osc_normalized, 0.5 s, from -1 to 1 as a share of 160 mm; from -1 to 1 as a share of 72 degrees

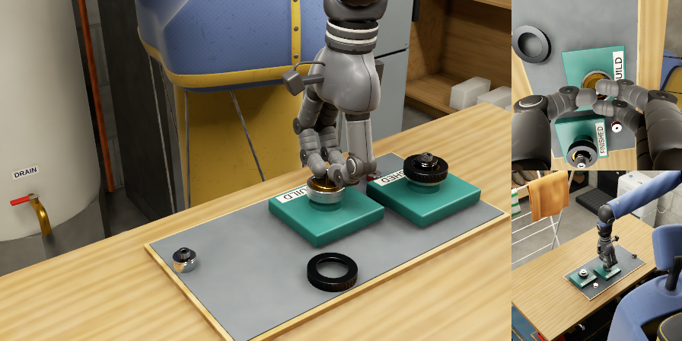R 629 -34 76, -3 -8 -100, -98 -18 5, 0, tips 0 -11 159, 15 8 160, -15 5 159. Camera 1311 -288 494, -85 19 -49, 23 97 -3

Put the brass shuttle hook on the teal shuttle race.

[-0.005, -0.005, -0.031, 0.013, -0.029, 0.000, 1.00, 0.000, 0.000, 0.000, 0.000, 0.018, 0.012, 0.000, 0.000, 0.000]
